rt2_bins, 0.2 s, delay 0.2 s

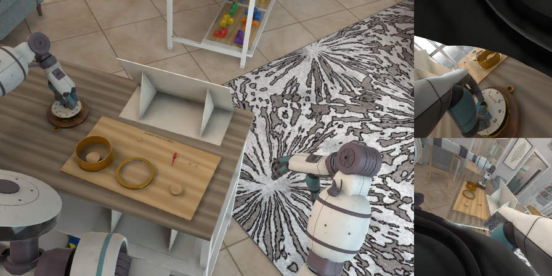R 418 -698 1083, 0 1 -100, 64 77 1, 119, tips 21 -14 152, 30 130 154, 6 130 154. L 856 114 902, -1 -6 -100, 54 84 -6, 4, tips 25 -39 133, 27 -71 136, 9 -56 80. Base. Camera -320 -405 2143, 65 -2 -76, 4 -100 6

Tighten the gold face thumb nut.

0 128 128 128 128 128 128 0 128 128 128 128 128 128 128 128 128 127 128 127 129 129 81 255 128 128 128 128 128 128 128 128 128 128 128 128
